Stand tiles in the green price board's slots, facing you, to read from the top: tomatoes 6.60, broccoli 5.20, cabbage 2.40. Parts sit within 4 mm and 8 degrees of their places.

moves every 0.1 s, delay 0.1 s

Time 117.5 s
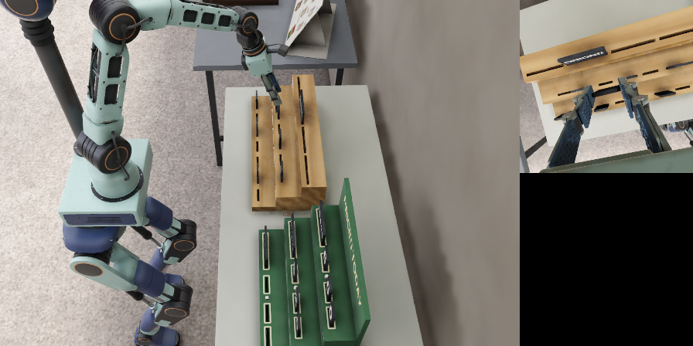C552 R510764530533594502502501400043e417663486

R497505446
R497505446
R497506447
R497506447
R497505447
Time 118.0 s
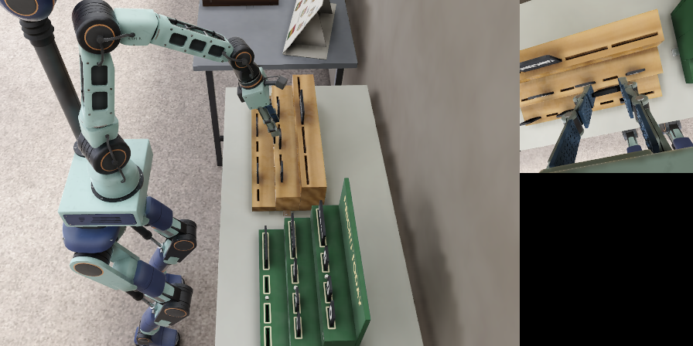C552 R507767500533594502502501400043e411660474

R496505445
R497505447
R497506447
R497506446
R497506446
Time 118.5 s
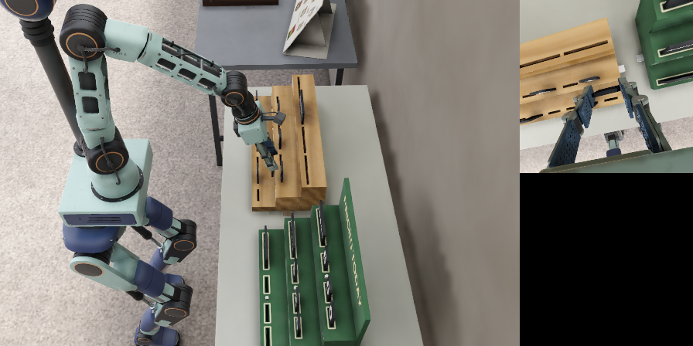C552 R505770471533594502502501400043e407659467

R496506446
R497506446
R497506446
R497506446
R497506447500500499500
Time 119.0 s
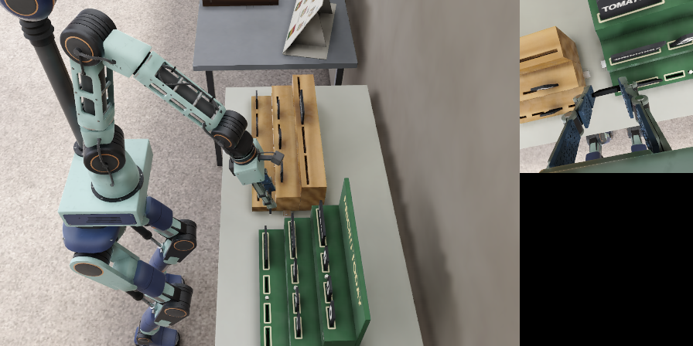C552 R503773441533594502502501400043e411659464

R497507447e523505494
R497510447
R497517449
R497524452
R498531463
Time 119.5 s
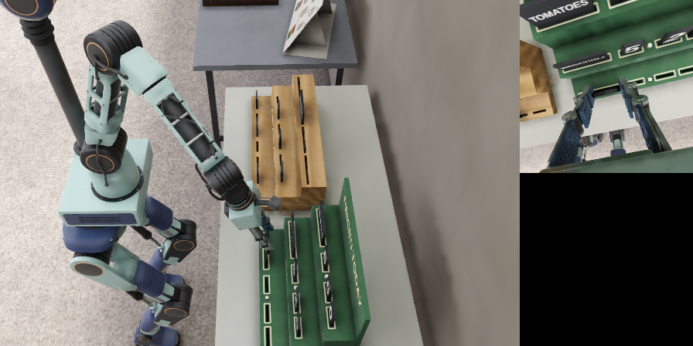C552 R501779412533594503502502400043e424663459

R498535476
R499530487
R499520495
R500509499
R500503501
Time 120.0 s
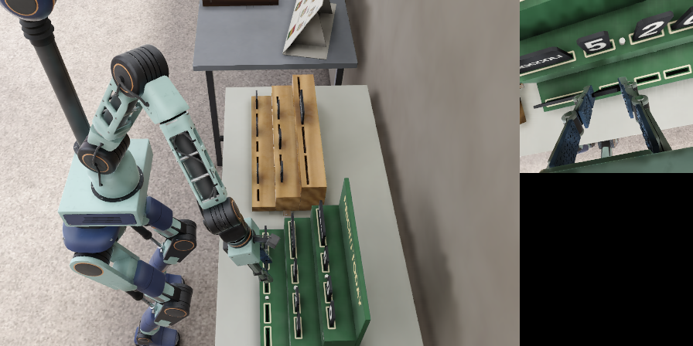C552 R501794399534594502502502400043e437670450

hold
hold
hold
hold
R500505499
R500511497
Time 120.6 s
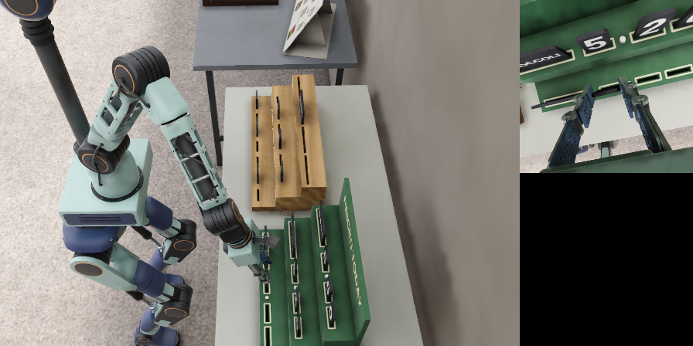C552 R501795400534594502502501400043e437670450

R500513497499499500500
R500513499
R500512500
R500512500
R500511501
